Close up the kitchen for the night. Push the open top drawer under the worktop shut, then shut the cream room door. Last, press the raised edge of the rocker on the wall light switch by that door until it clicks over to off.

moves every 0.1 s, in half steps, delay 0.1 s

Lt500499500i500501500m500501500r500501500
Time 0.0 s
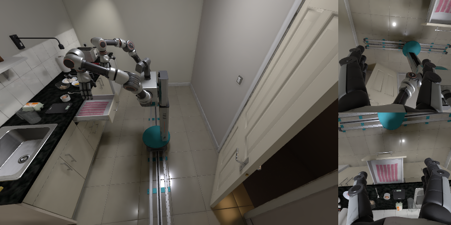C543 R359641543500600500510500401126t500425645i523574647m500574647r477574647e395607615 L368631439500600500490500599126t500576645i523426647m500426647r477426647e441613441

R498506504t500506500i500494500m500494500r500494500 Lt500494500i500506500m500506500r500506500
R495516506500498500500t500511500i500489500m500489500r500489500e488504514 L503500498498498501500t500488500i500512500m500512500r500512500
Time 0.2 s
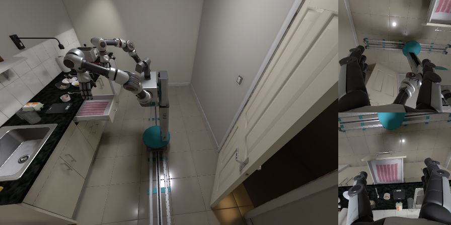C543 R359641543500600500510500401126t500425645i523574647m500574647r477574647e395607615 L368631439500600500490500599126t500575645i523427647m500427647r477427647e441613441

R489534516500496503500t500511500i500489500m500489500r500489500e476510528 L504502495497496502500t500488500i500512500m500512500r500512500
R482552526501496504500t500509499i500490499m500490499r500490499e474512542 L506502491496494505500t500490500i500511500m500511500r500511500
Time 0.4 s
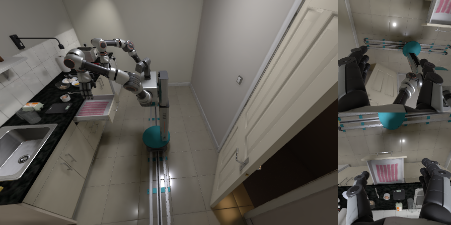C543 R358644544500600500511500401116t500432646i523565647m500565647r477565647e394608616 L368631439499600499489501599115t500568645i523435647m500435647r477435647e441613441

R475570537501494504500t500507499i500489499m500489499r500489499e479512548 L509502488493490508500t500493500i500511500m500511500r500511500
R471582542501492504500t500506500i500489500m500489500r500489500e475516554 L512504483489488508500t500494500i500511500m500511500r500511500
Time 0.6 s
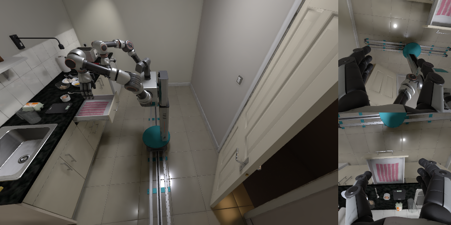C543 R356650547498600500513501401105t500437645i523560647m500560647r477560647e391609621 L369631437497600498486502599104t500562645i523441647m500441647r477441647e443613441

R474590545502492506500t500506500i500488500m500488500r500488500e460528560 L516506481488486511500t500494500i500511500m500511500r500511500
R474592545500490507500t500507500i500487500m500487500r500487500e460532560 L515506476488484511500t500493500i500511500m500511500r500511500e533512480
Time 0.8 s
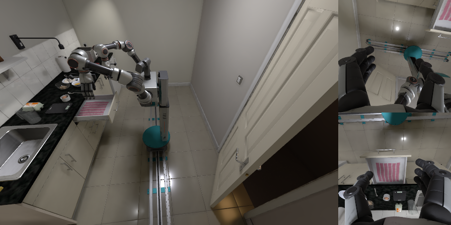C543 R353660552496600501516501401095t500440645i523553647m500553647r477553647e389611626 L370632435494600493481506598094t500559646i523448647m500448647r477448647e446613440

R472594546500490507500t500508500i500488500m500488500r500488500 L515506476488484511500t500492499i500511500m500511500r500511500e529516478
R475592547502492506500t500509500i500488500m500488500r500488500 L516506475487482512500t500491499i500511500m500511500r500511500e533510487
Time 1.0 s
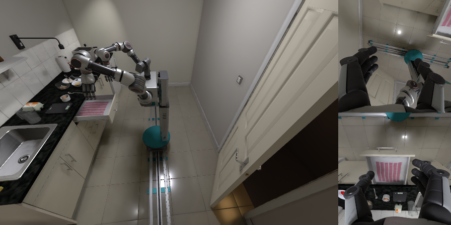C543 R350670557493600501520502402084t500444645i523545646m500545646r477545646e384614633 L372632433490599488475509596084t500556646i523454647m500454647r477454647e450614438

R481592547502492506500t500510499i500488500m500488500r500488500 L518504477487482512500t500491500i500512500m500512500r500512500
R482592549500490507500t500510500i500488500m500488500r500488500 L518504477487484512500t500490500i500512500m500512500r500512500
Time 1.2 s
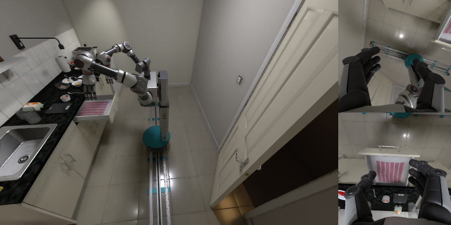C543 R347681562491600501523503403073t500448645i523539647m500539647r477539647e382617639 L373633430486597482467512594073t500551645i523460647m500460647r477460647e454616437

R482592549500490507500t500511500i500488500m500488500r500488500 L516506478487484512500t500490500i500512500m500512500r500512500
R482594549502492506500t500511500i500488500m500488500r500488500 L515508476487482512500t500490500i500513500m500513500r500513500
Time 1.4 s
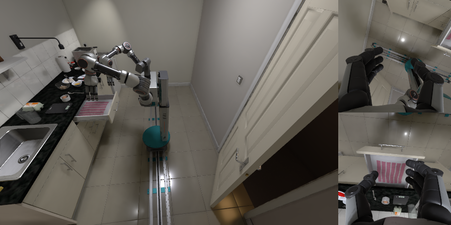C543 R345691567488599501526504404061t500453645i523532647m500532647r477532647e379620644 L375634427483596477461515591061t500546645i523467647m500467647r477467647e458616436

R485592549502490506500t500511500i500488500m500488500r500488500 L515506476487482512500t500489500i500513500m500513500r500513500e530510493
R487592550502490506500t500512500i500488500m500488500r500488500 L516506475487484512500t500488500i500513500m500513500r500513500e524518482
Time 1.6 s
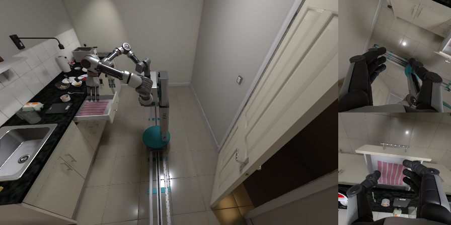C543 R343702573486599501529505405048t500459645i523525647m500525647r477525647e377624648 L377634424480594471454517587048t500541645i523475647m500475647r477475647e462617436

R491592552500490507500t500512500i500495500m500495500r500495500e477542542 L516506475487484512500t500488500i500506500m500506500r500506500e522518483
R491592552500490507500t500512500i500495500m500495500r500495500e475552547 L516506475488482511500t500487500i500505500m500505500r500505500
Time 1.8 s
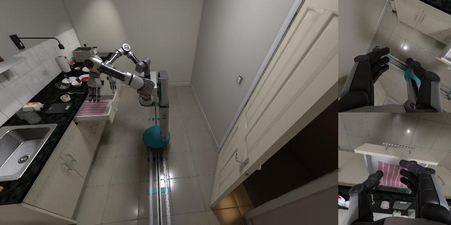C543 R342712578483599501533507406035t500465645i523518647m500518647r477518647e375627652 L379635422478591465448519583035t500534645i523482647m500482647r477482647e465619434

R493594553502492506500t500513500i500497500m500497500r500497500e472562549 L516506478487482510500t500487500
R495594554502490506500t500513500e473570551 L514506479486484511500t500487500
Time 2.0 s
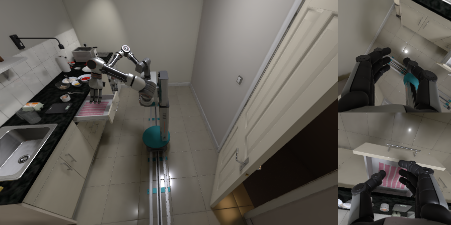C543 R341722584481598500536507407027t500472645i523517647m500517647r477517647e372633658 L380636419476588460442520579026t500528645i523484647m500484647r477484647e467621433

R500592553500490507500t500504498i500497499m500497499r500497499e475582557 L513506478487484512500t500495499i500504499m500504499r500504499
R503590553502490509500t500512496i500493498m500493498r500493498e480590560 L516506475487484512500t500488495i500508497m500508497r500508497
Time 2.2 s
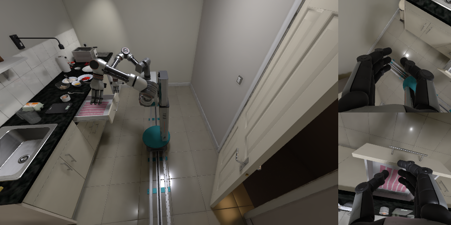C543 R340733590478598500540509409018t500479645i523515647m500515647r477515647e369641663 L382636416475585453436522574018t500521645i523485647m500485647r477485647e470621433

R504590555502490509500t500504500i500499500m500499500r500499500e489592558 L518508477487482512500t500498499i500501499m500501499r500501499e522512493
R505592556503490508500t500508498i500497499m500497499r500497499e497588555 L516508478487482512500t500498500i500498500m500498500r500498500e515520484
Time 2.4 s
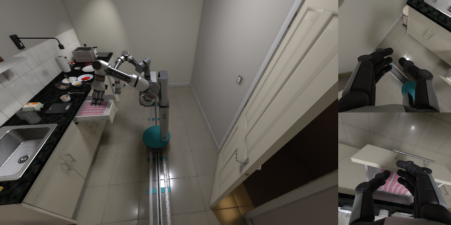C543 R340743596475597499543510410011t500483643i523512646m500512646r477512646e367651670 L384637413474581448430522568010t500517644i523489646m500489646r477489646e473622433

R507592555503490508500t500498502i500503501m500503501r500503501e507588555 L515506476488484511500t500501502e514520485
R511592554502490506500t500499501e516592558 L513506475488484511500e515514494
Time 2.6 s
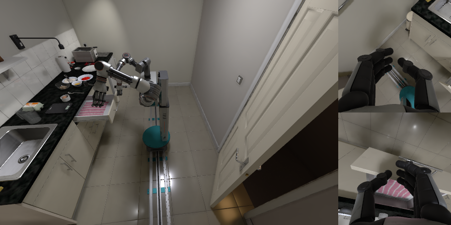C543 R341753602473596499546512412008t500486644i523511646m500511646r477511646e367661676 L385638411474577442425522562012t500517644i523487646m500487646r477487646e475624432

R512590556500490507500i500503501m500503501r500503501e525582553 L515506476487482512500
R509588556502490509500e531578551 L516506478487482512500
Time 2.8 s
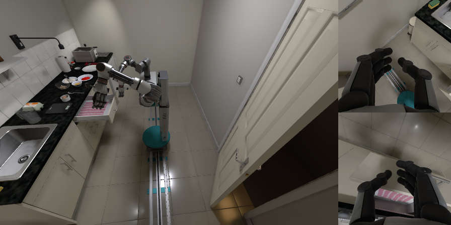C543 R342763608471596498549514414011t500484644i523513646m500513646r477513646e368671683 L387638408474574437420521557013t500517645i523486646m500486646r477486646e477626431

R491580547502492506500e526568538 L516508478486482511500
R459564536501494504500e512540516 L515508476486482511500
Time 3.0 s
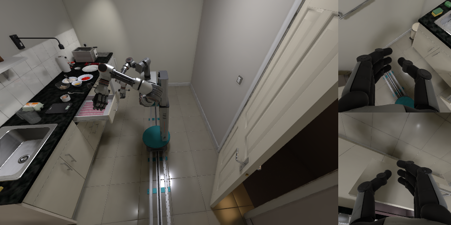C543 R343773614468595497552515416012t500484645i523514647m500514647r477514647e372680688 L389639405475569432416520550013t500517645i523486646m500486646r477486646e479627431

R442540519502496506500e496518498 L513508475488482511500
R440518503500498507500e488506491 L513508475488484511500
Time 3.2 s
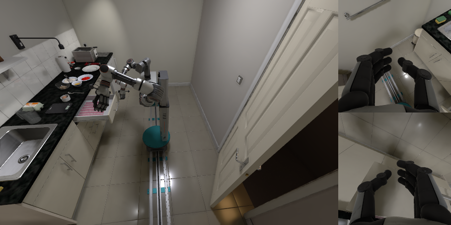C543 R337779618466594497554517417013t500484645i523514647m500514647r477514647e373684691 L390640403477564427412518543013t500517645i523486646m500486646r477486646e481627431

R441504495499500508500 L515508474487484512500
R442498493498500511500 L516506475487482512500e508508494
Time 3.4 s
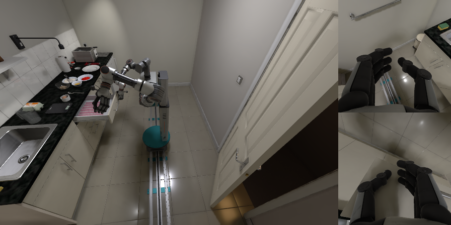C543 R330780617464593497554518418013t500484645i523514647m500514647r477514647e372686689 L392640400479560422408516537013t500517645i523486646m500486646r477486646e483628432

R430498493499500516500 L515508476487482512500e501520482
R418500492499502516500 L509508476488484511500e500520483
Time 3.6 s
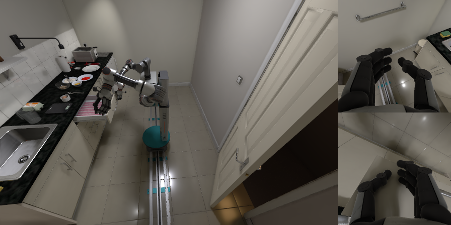C543 R324780617460592496553520418013t500484645i523514647m500514647r477516647e370686688 L394641397482555418405513530013t500517645i523486646m500486646r477486646e484629431

R409500489499502518500 L509510473488484511500e502510493
R409500489497500520500r500497499 L513508475487482512500e503502500
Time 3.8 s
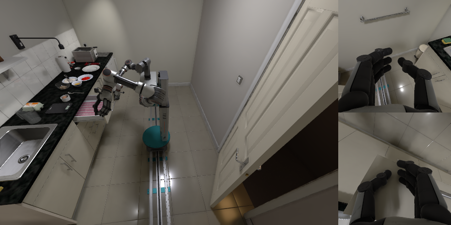C543 R315780616455589497551523417013t500484645i523514647m500514647r477516647e368686686 L395642394484550415403510524013t500517645i523486646m500486646r477486646e484631429

R412498489497500520500 L514506479487482512500
R413500491499500518500r500496499e475508471 L511506482488484511500
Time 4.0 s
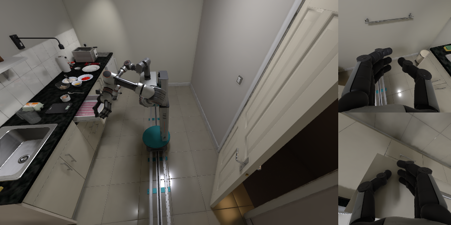C543 R305780615448586496550526417013t500484645i523514647m500514647r477517647e365687683 L397643391488545412402506516013t500517645i523486646m500486646r477486646e484632429

R410500490499500518500e473508468 L508506484490488507500e498498501
R410500490499502518500e475510467 L505506484494490505500
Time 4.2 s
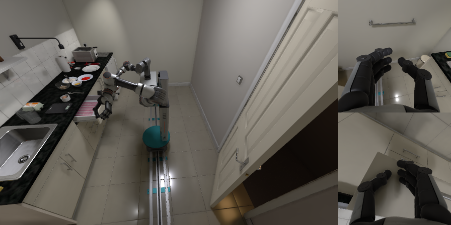C543 R296780614443582495548529417013t500484645i523514647m500514647r477517647e363688680 L399643389491541409401503511013t500517645i523486646m500486646r477486646e484631429

R413500491499502518500r500494498e479516468 L506504488495494504500
R414500492497500520500e479516468 L504502495497496502500
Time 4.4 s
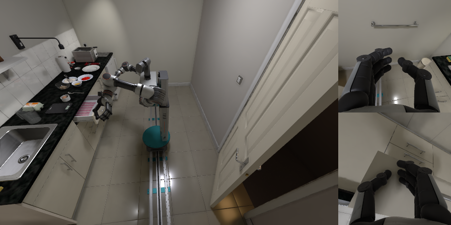C543 R286780612437578495546532417013t500484645i523514647m500514647r477517647e360689676 L399643387494539408400501507013t500517645i523486646m500486646r477486646e484631429

R414500492497500520500r500494498e479522466 L502500496
R411500492499500518500e476520458 L499500498498498501500
